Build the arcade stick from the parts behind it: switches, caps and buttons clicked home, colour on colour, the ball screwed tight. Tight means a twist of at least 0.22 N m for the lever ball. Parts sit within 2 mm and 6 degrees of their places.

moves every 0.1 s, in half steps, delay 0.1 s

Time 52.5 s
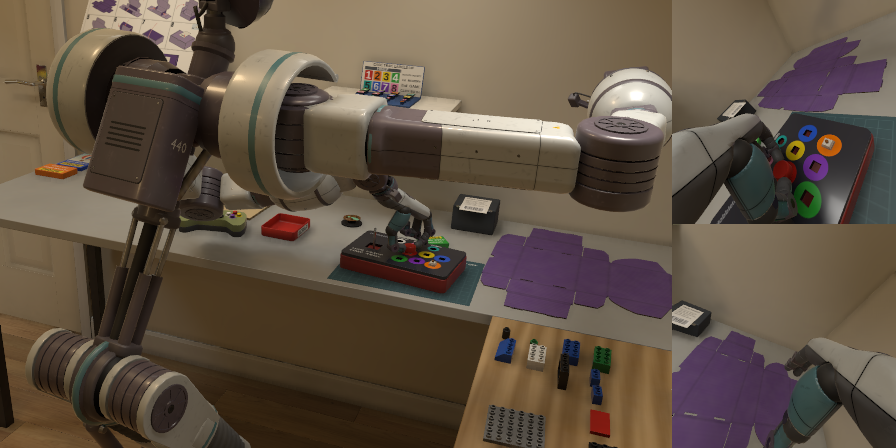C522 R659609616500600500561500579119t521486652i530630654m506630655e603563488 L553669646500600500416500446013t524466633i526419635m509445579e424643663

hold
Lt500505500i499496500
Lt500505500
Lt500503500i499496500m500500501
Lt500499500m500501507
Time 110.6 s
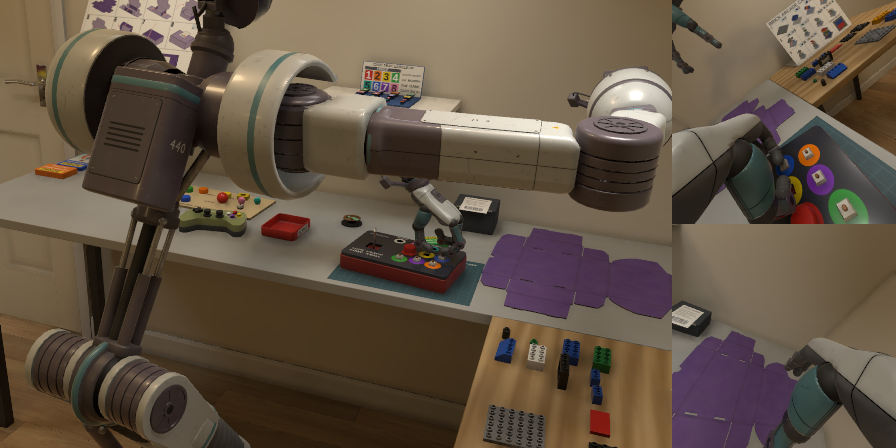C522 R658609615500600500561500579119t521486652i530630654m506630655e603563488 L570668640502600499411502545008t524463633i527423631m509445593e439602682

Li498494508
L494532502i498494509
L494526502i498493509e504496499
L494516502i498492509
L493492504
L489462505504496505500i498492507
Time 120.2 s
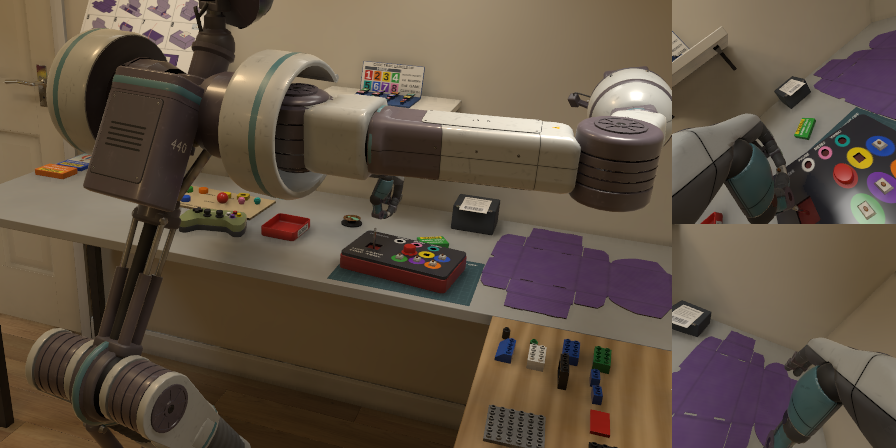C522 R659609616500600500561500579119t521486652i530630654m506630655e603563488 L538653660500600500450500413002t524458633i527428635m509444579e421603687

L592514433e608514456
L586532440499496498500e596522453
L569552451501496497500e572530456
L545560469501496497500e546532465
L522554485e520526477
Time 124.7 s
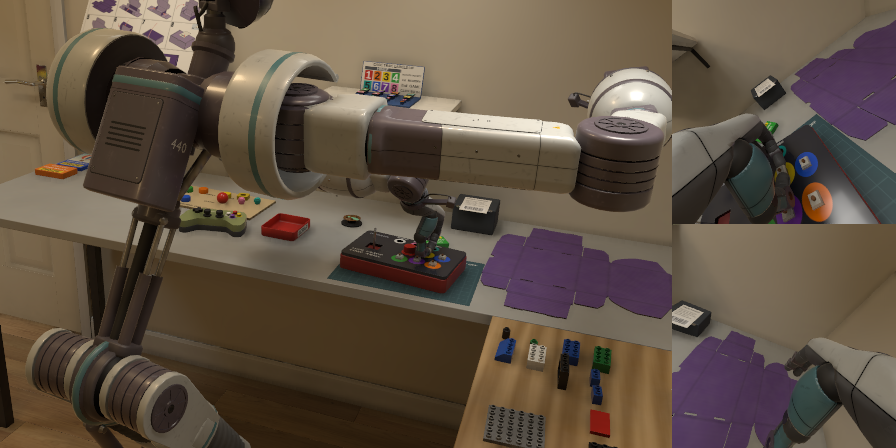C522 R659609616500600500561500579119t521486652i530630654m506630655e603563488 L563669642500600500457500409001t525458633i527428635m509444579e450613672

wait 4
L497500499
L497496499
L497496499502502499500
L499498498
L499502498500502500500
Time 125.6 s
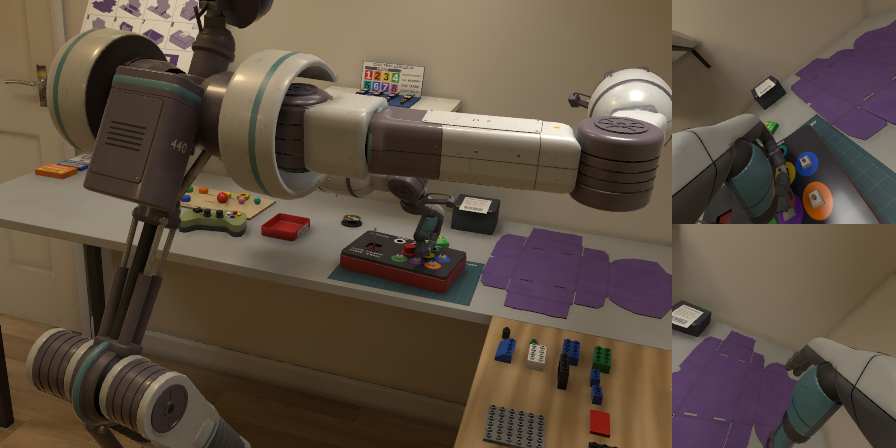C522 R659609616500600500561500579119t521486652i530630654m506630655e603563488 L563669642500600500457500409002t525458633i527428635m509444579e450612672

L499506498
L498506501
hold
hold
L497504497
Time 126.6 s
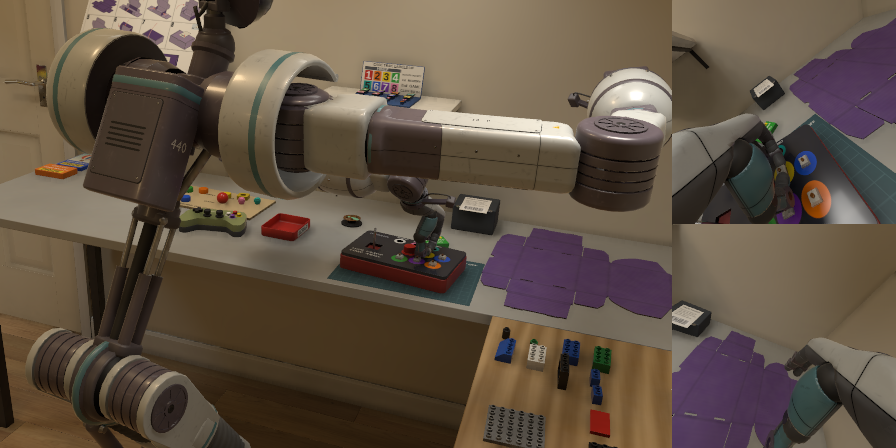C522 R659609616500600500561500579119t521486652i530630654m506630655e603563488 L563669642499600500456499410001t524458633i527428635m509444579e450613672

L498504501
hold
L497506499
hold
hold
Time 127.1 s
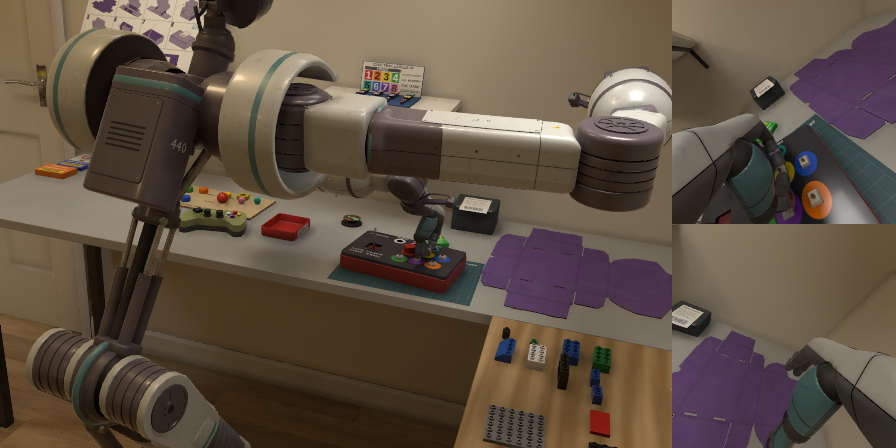C522 R659609616500600500561500579119t521486652i530630654m506630655e603563488 L563669642499600500457499410001t525458633i527428635m509444579e450613672

Lt501493497i502510494
hold
hold
L497500499
L497496499
hold
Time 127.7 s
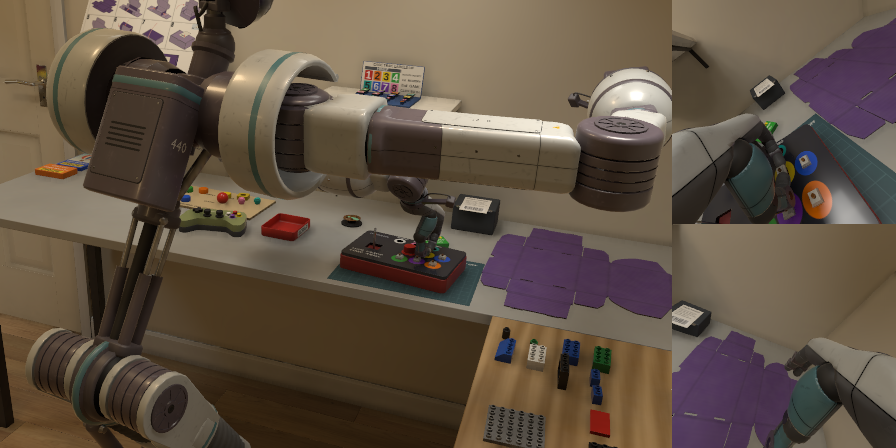C522 R659609616500600500561500579119t521486652i530630654m506630655e603563488 L563669642499600499457499410002t525458633i527428635m509444579e450613672

L500498500501502497500
L500502500
L500504500
L500504500
L499504503
L498504501
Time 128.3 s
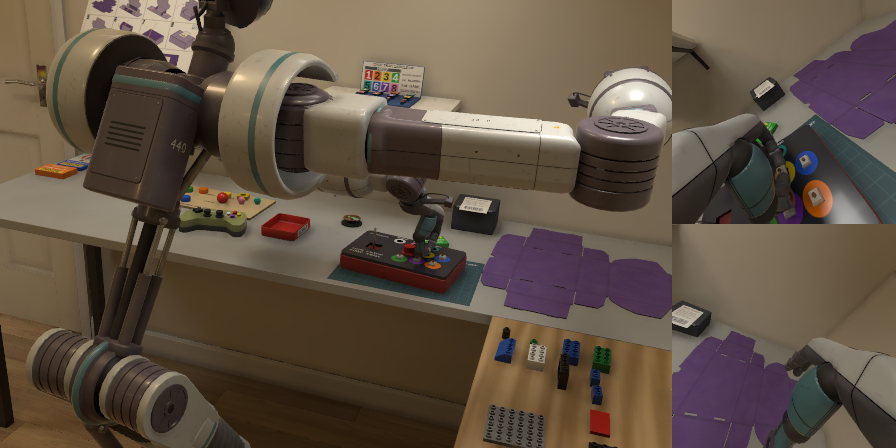C522 R659609616500600500561500579119t521486652i530630654m506630655e603563488 L563669642500600500456500410002t525458633i527428635m509444579e449613672

L497504497e503496501
L501504496
L505504496
L504504499
L503504503
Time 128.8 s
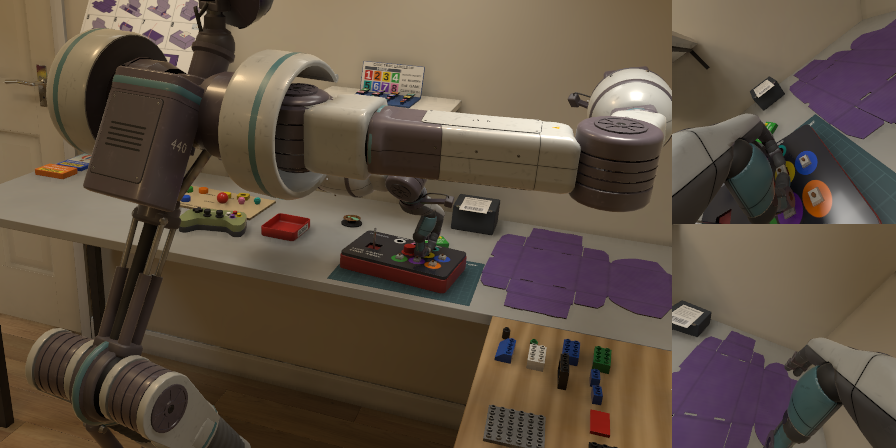C522 R659609616500600500561500579119t521486652i530630654m506630655e603563488 L563669642500600500456500410002t525458633i527428635m509444579e450612672

L499502503
L496502501
L497504499
hold
hold
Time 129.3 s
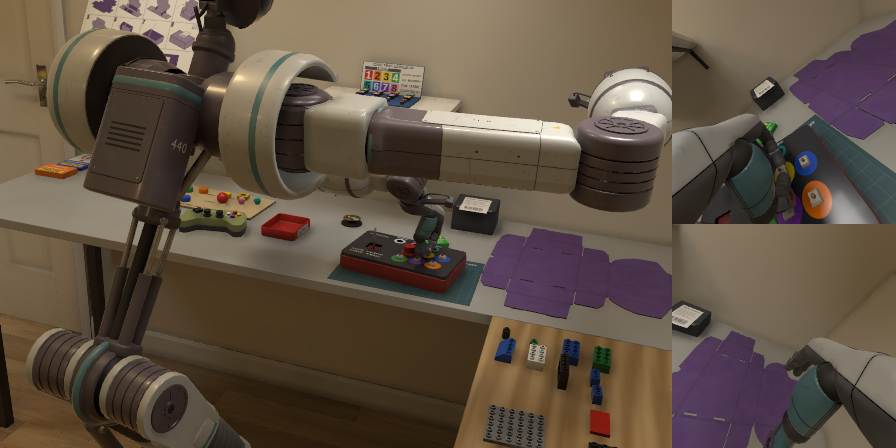C522 R659609616500600500561500579119t521486652i530630654m506630655e603563488 L563669642500600500456500410002t526459633i527429635m509444579e450613672

hold
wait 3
Lt500496498i501505497
Lt500501500i500501500
Li500499500
L497504499t500501500
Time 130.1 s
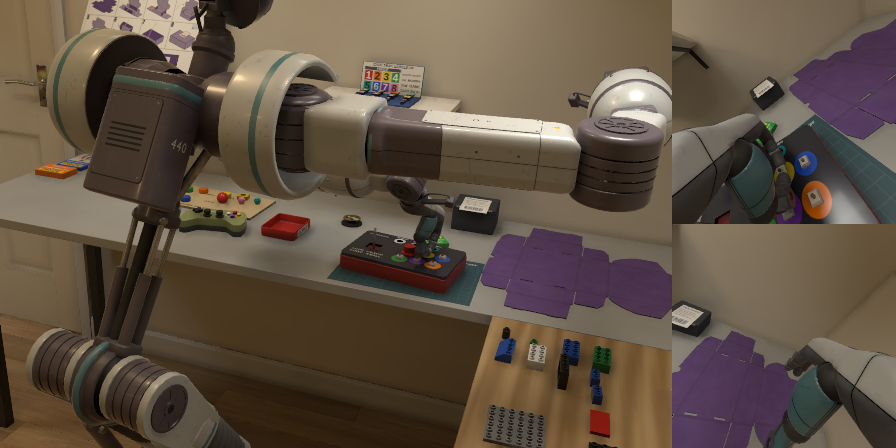C522 R659609616500600500561500579119t521486652i530630654m506630655e603563488 L563669642500600500456500410003t525459633i527428635m509444579e450613672

Lt500502500i500499499
hold
Lt499507500i499496499m500500501
Li499494500m500501506
Lt498508501i499494500m500502509
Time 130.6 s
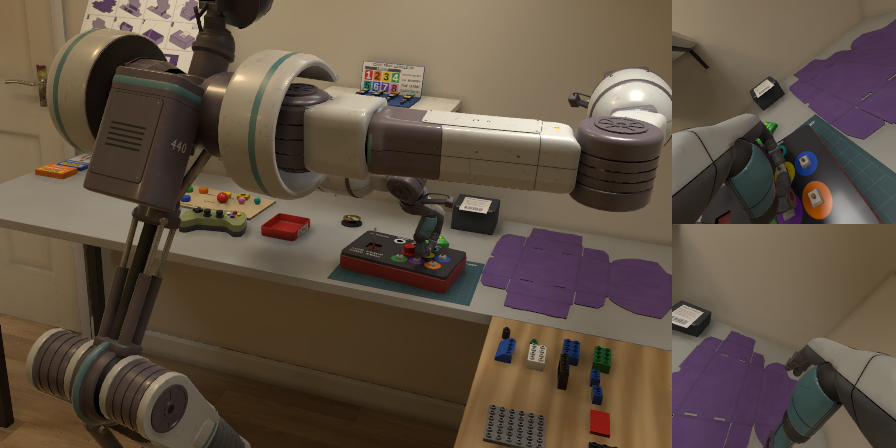C522 R659609616500600500561500579119t521486652i530630654m506630655e603563488 L563669642500600499456500410006t526460632i526424635m509444580e449613672

Lt498506501i500498500m500502509
Lt498505501m500500507
Lt497504501i500501500m500500505
L497500499t497503501
L497490499t497502502
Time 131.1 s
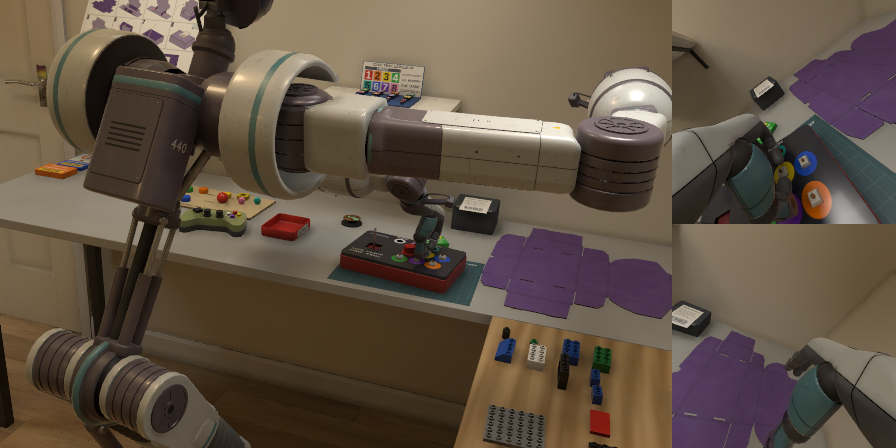C522 R659609616500600500561500579119t521486652i530630654m506630655e603563488 L563669642500600500456500410012t525466632i526420635m509446592e450613672

L494482494
L489478487t499499501
L488484481t501496499
L488492483
L492500488e503496501
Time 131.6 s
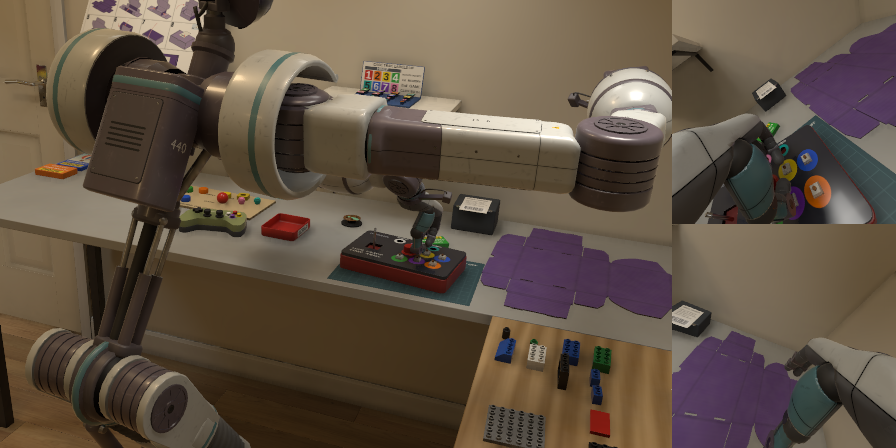C522 R659609616500600500561500579119t521486652i530630654m506630655e603563488 L561665639500600500456500410011t523465634i526420635m509446592e449612672

Lt501499500
Lt501499500
L500500500
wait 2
L500508500
L500516500
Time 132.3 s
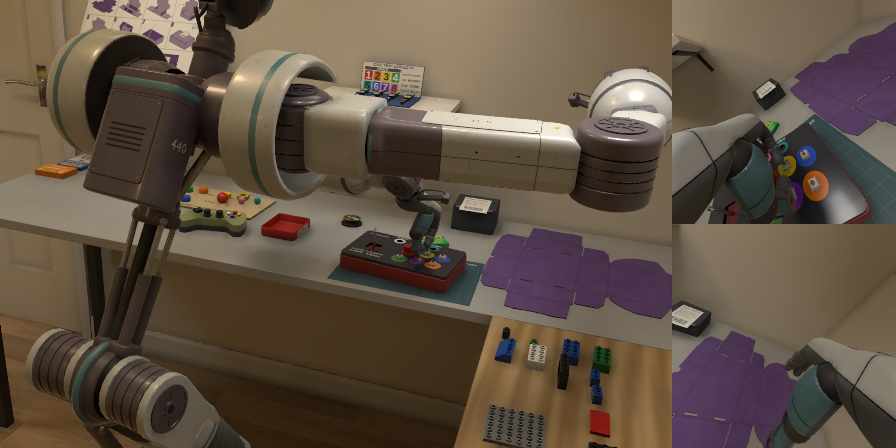C522 R659609616500600500561500579119t521486652i530630654m506630655e603563488 L560665638500600500456500410009t524463633i526420635m509446592e449612673

L500526500
L500530500i500500501
L499534498
L499536496
L499536498i499498505
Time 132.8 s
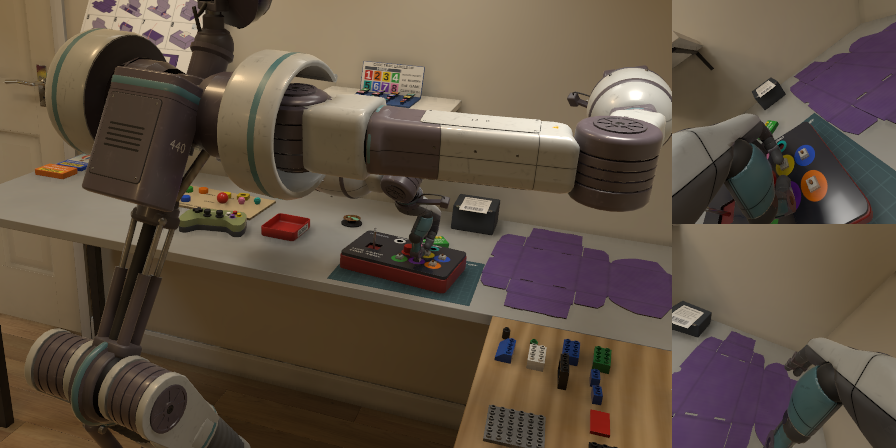C522 R658609616500600500561500579119t521486652i530630654m506630655e603563489 L561667639502600501456501410008t524462633i527422632m509446592e449613672

hold
hold
Lt500501502i499497506
hold
L499528496t500506502i498491506
L499518496t500512503i497485506
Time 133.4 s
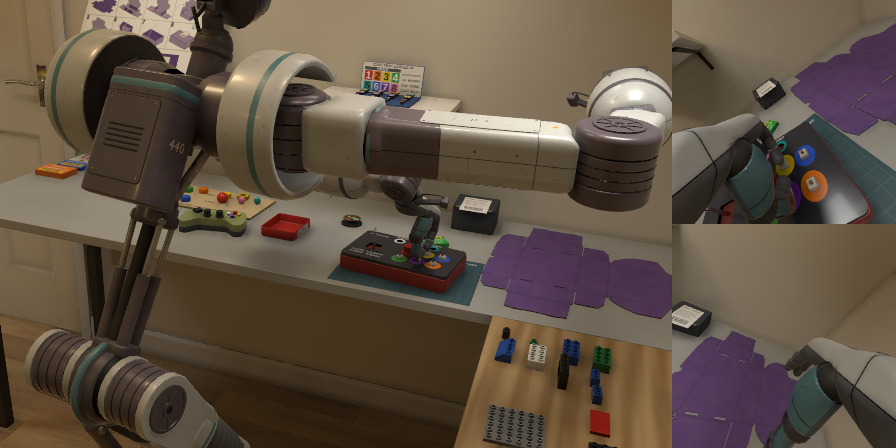C522 R658609615500600500561500579119t521486652i530630654m506630655e603563488 L561667639502600501456502410008t524463633i527422633m509446592e449614672

L496492499497500505500t500514503i497483506e503488503
L491458505499496504500t499513502i497483506e503474510
L473434521499490503500t499511501i498485504e490466520
L447428540500484500500t500500499i501502498e465472530
L424446559500480500500t500495499i501507497e440480537
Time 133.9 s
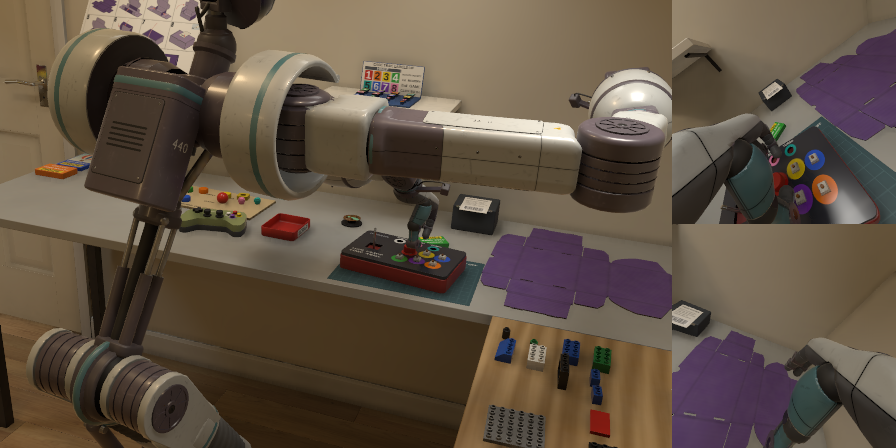C522 R659609616500600500561500579119t521486652i530630654m506630655e603563488 L558659641501600500460500408032t524477634i524403639m509446592e449610674

L411472572499480503500t500495499i501508497e422492537
L407490577499478503500e412498534
L406498580499478503500e407500531
L405502578501478502500e406500527
L405502578501478502500e405496525
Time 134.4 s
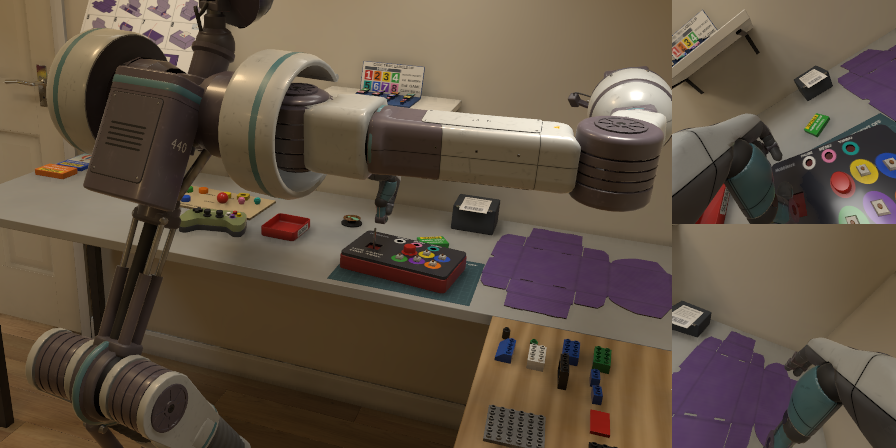C522 R659609616500600500561500579119t521486652i530630654m506630655e603563488 L535653659500600500477500403022t524472633i525412636m509446592e429608683

L404500576500478500500e405496519
L405500578500478500500e404498515
L405502578501478502500e406496513
L407500577501478502500e407490510
L406500575500478500500e408488506
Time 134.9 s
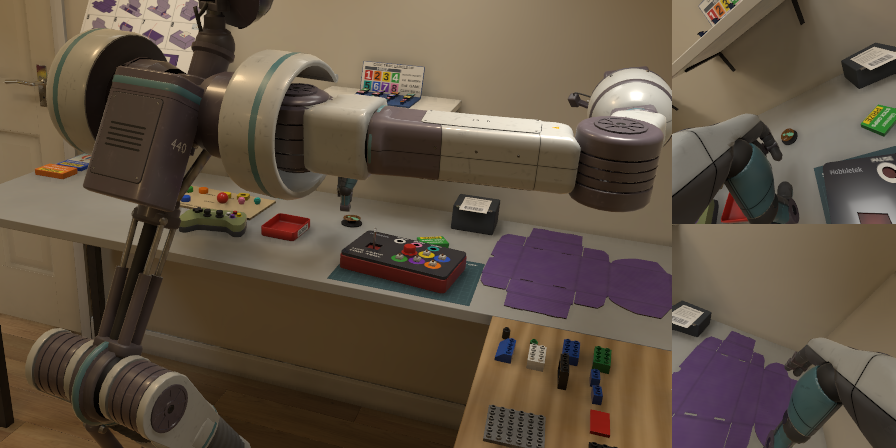C522 R659609616500600500561500579119t521486652i530630654m506630655e603563488 L512653678500600500496500400022t524472633i525412636m509446592e405607688

L404500576500478500500e406488502
L404502576501478502500e410488499
L405500578501478502500e413486496
L407502577500478500500e413484491
L407502577500478500500e415484489
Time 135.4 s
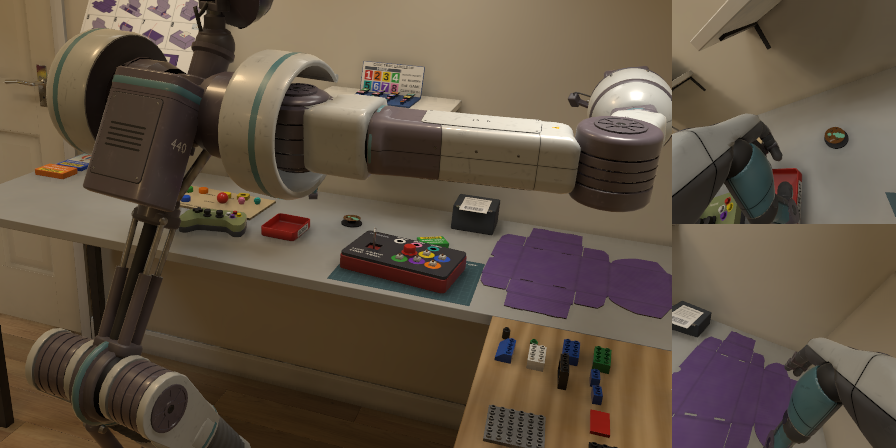C522 R659609616500600500561500579119t521486652i530630654m506630655e603563488 L488653698500600500515500401022t524472633i525412636m509446592e382604689

L407498577500478500500e419482488
L404500576501478502500e422484487
L404500576500478500500e426482485
L407500577500478500500e430480484
L404500576500478500500e436480482
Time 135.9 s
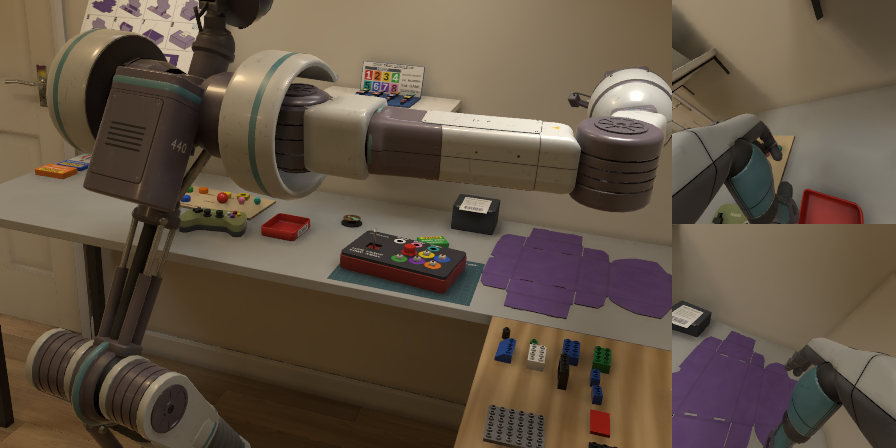C522 R659609616500600500561500579119t521486652i530630654m506630655e603563488 L465653717500600500533500406022t524472633i525412636m509446592e361600686

L404500576501478502500e440482481
L406500575500478500500e443482480
L407502577500478500500e450482482
L407504577500478500500e455484483
L406510575503480501500e459488483
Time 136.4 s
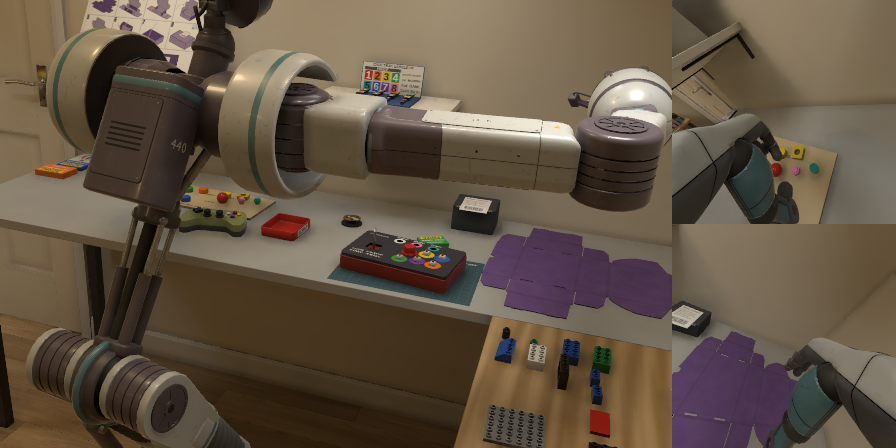C522 R659609616500600500561500579119t521486652i530630654m506630655e603563488 L441653736500600499550499414022t524472633i525412636m509446592e346595681

L413524571503480501500e468496485
L421550562502478499500e479508486
L442570548500480500500e495520491
L465576530502484499500e505524494
L485566513503490501500
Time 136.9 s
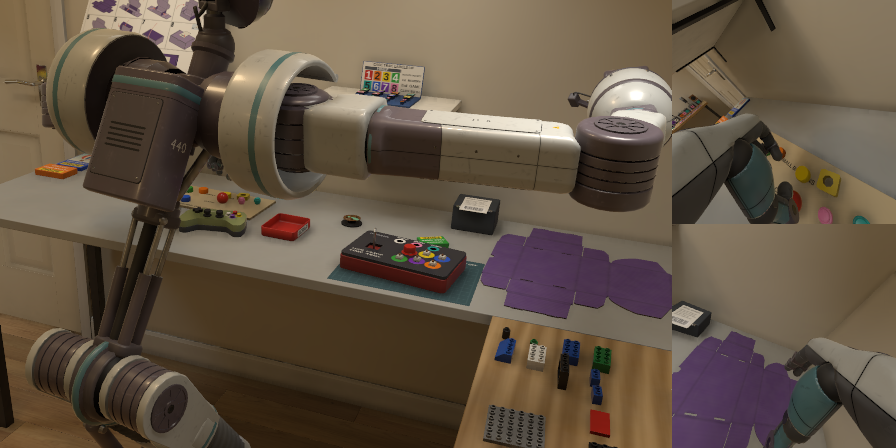C522 R659609616500600500561500579119t521486652i530630654m506630655e603563488 L422664752500600499565499424022t524472633i525412636m509446592e340595678

L497546503
L502526499
L502510499500500500500
hold
hold
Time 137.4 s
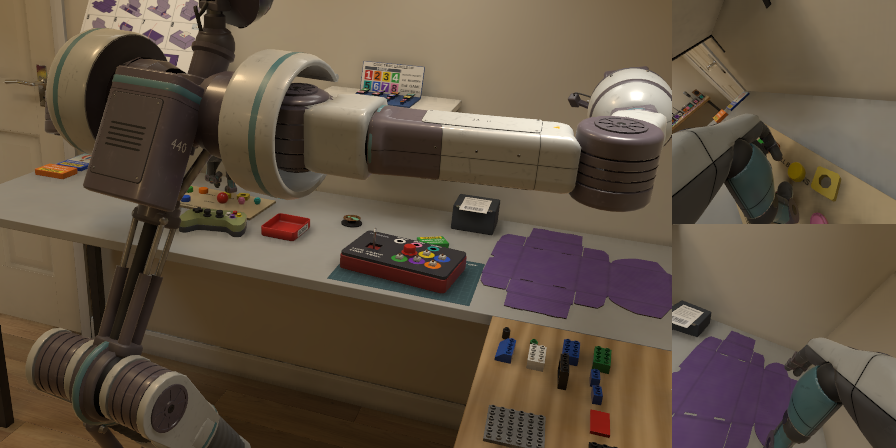C522 R659609616500600500561500579119t521486652i530630654m506630655e603563488 L421672753500600500567500426022t524472633i525412636m509446592e341599677

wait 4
L506510506
L512520513
L513530515
L510532512
L506528506
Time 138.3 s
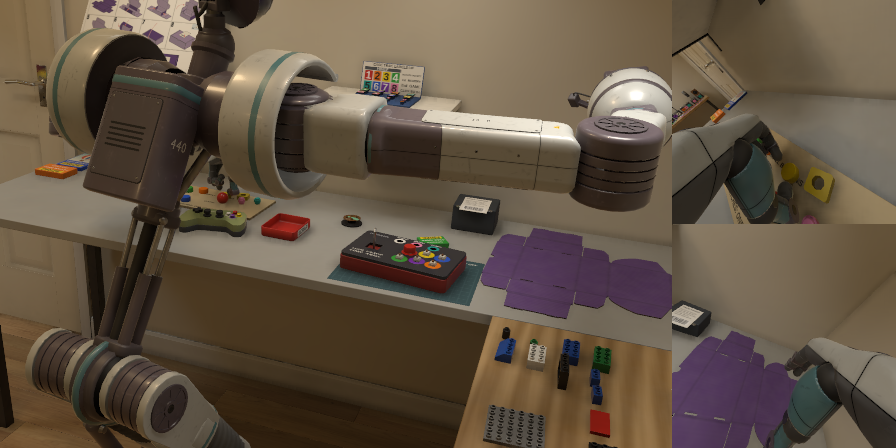C522 R659609616500600500561500579119t521486652i530630654m506630655e603563488 L423675755500600500567500426022t524472633i525412636m509446592e344601678

L503518503502500499500
hold
hold
hold
hold
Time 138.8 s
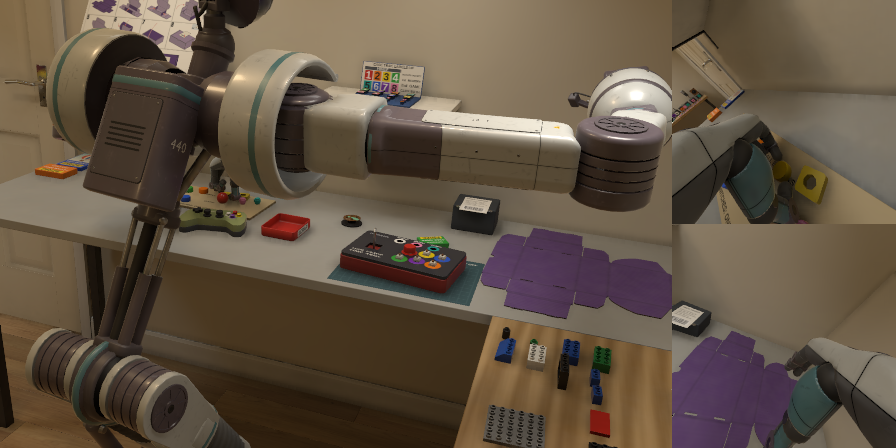C522 R659609616500600500561500579119t521486652i530630654m506630655e603563488 L424679756500600500567500426022t524472633i525413635m509446592e345603678

Lt500498500i500504500
Lt500497500i500505500
Lt500497500
Lt500497500i500505500
Lt500497500i500505501
Lt500497500
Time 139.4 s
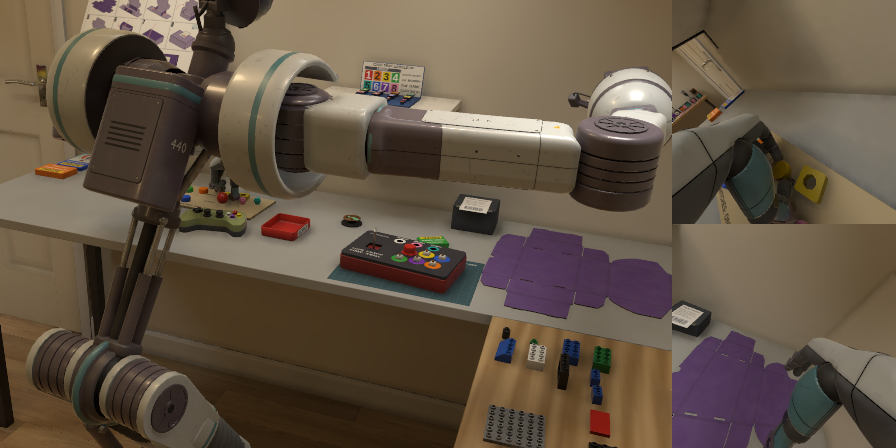C522 R659609616500600500561500579119t521486652i530630654m506630655e603563488 L424679756500600500567500426017t524469633i526417635m509446592e345603678

Lt500501500i500501500
Lt501497498i501503498m500500499
Lt501493497i501507496m500500496
Lt501490496i502509496
L500496500m500500496
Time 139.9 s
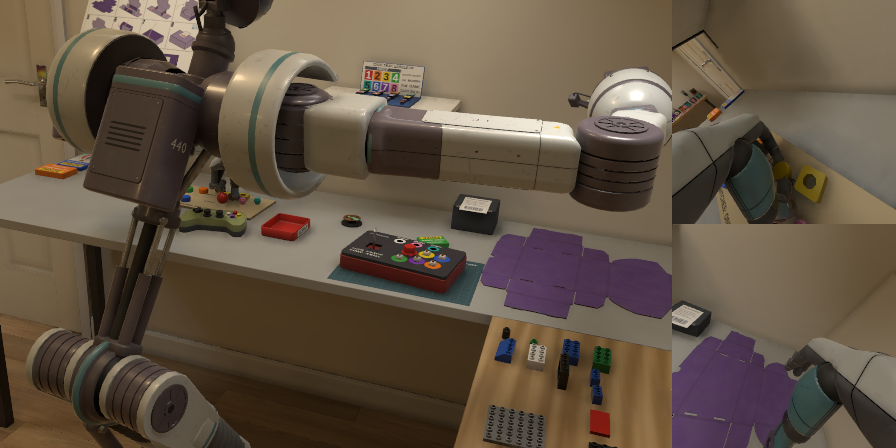C522 R659609616500600500561500579119t521486652i530630654m506630655e603563488 L424680756500600500567500426012t524466633i526421634m509446591e345603678

L500488500t501490497i502511496m500500496
L500472500500502500500m500500496e492482502
L502454499500506500500m500500496
L507432496500512500500m500500496
L516416484498520501500
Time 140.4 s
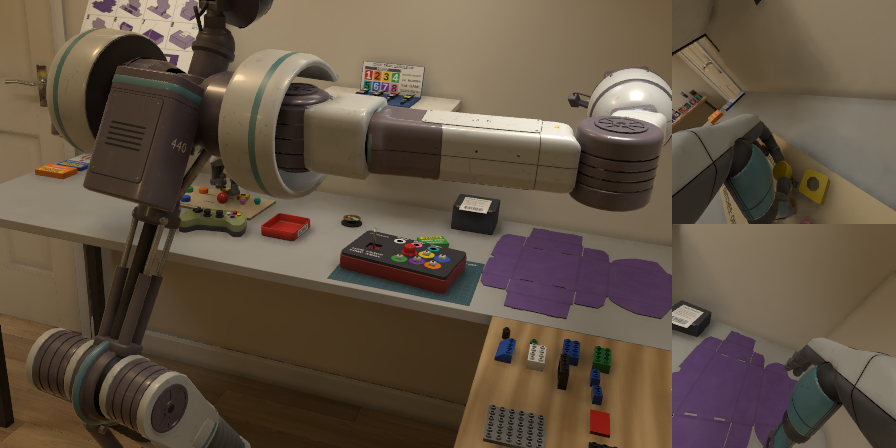C522 R659609616500600500561500579119t521486652i530630654m506630655e603563488 L424675756500600500566500425011t525465633i526421635m509446584e344600678

L531408473500526500500m500500497e482464502
L550416459500528500500e491468505
L571440444500530500500m500499498e505480509
L584466434498530501500e518496511
L591486430498530501500e527506513
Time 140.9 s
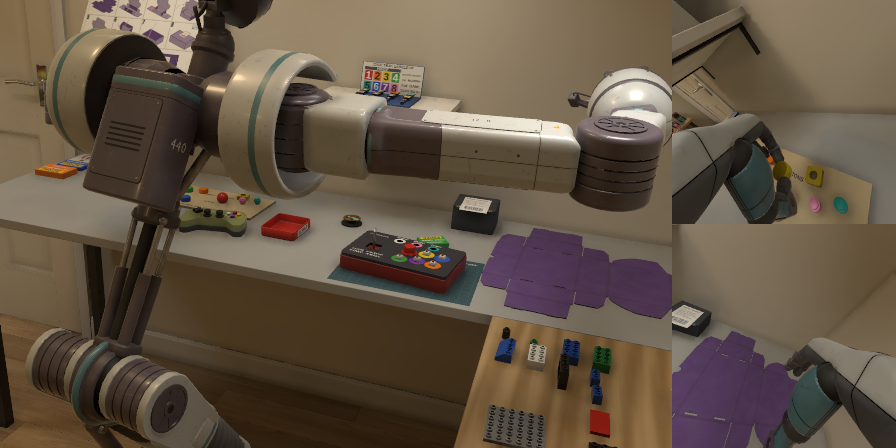C522 R659609616500600500561500579119t521486652i530630654m506630655e603563488 L433655748500600501549501413011t525465633i526421635m509446580e341593679

L592498427498530501500e534512515
L591502428500530500500e536514514
L592502425499530498500e540514515
L592498427499530498500e545512515
L592500427498530501500e549514516
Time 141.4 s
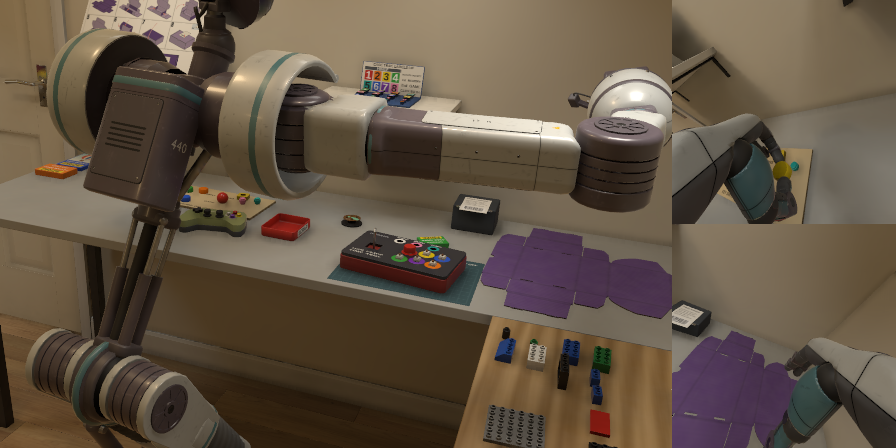C522 R659609616500600500561500579119t521486652i530630654m506630655e603563488 L454653731499600501527501404012t525465633i526421635m509445579e350595683

L592500427498530501500e555514516
L592500427498530501500e557514516
L592500427499530498500e559514515
L591500428499530498500e563514514
L591500428500530500500e565514513
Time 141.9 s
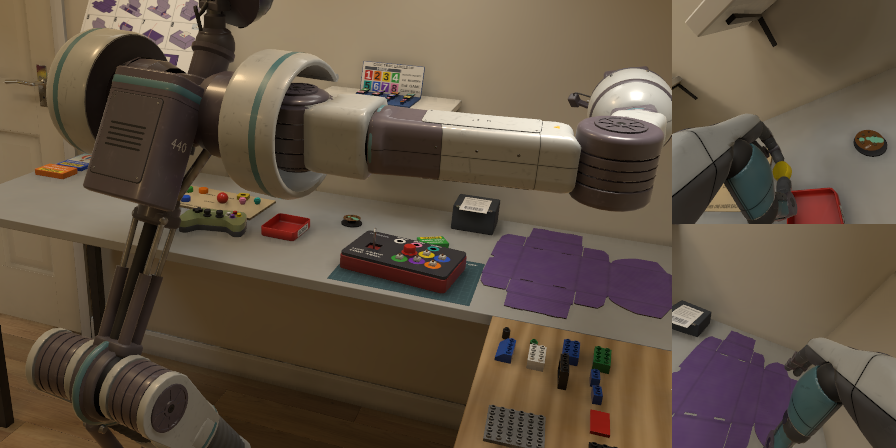C522 R659609616500600500561500579119t521486652i530630654m506630655e603563488 L477653713499600500502500400012t525465633i526421635m509445579e364599686

L592500427500530500500e571512511
L592502427499530498500e574510510
L592502427499530498500e574512508
L591500428498530501500e575512506
L592498427500530500500e579510505
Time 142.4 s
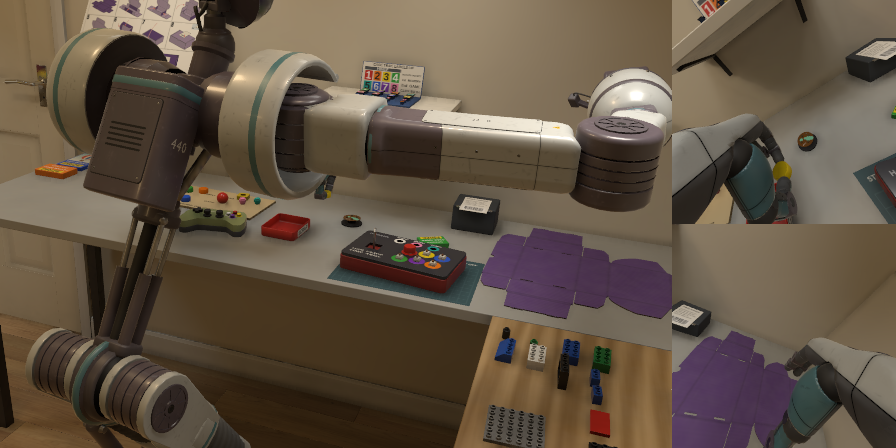C522 R659609616500600500561500579119t521486652i530630654m506630655e603563488 L502653693500600500473500404012t525465633i526421635m509445579e382602689

L592500427500530500500e580506502
L592502425499530498500e582508500
L592498427499530498500e580504496
L590502426497530499500e582506493
L591500428500530500500e583504491
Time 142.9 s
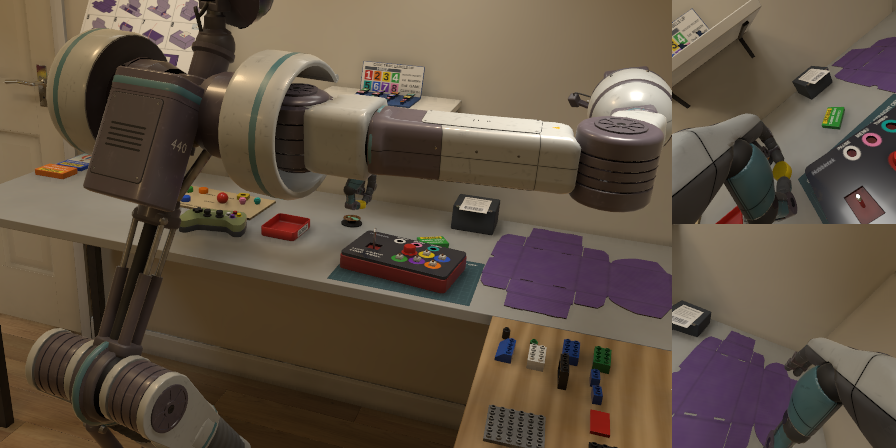C522 R659609616500600500561500579119t521486652i530630654m506630655e603563488 L522653676500600500452500412012t525465633i526421635m509445579e402604689

L591500428500530500500e584504488
L592498427499530498500e583500484
L592500427499530498500e583500483
L589510428499530498500e579504477
L585524431499530498500e574512475
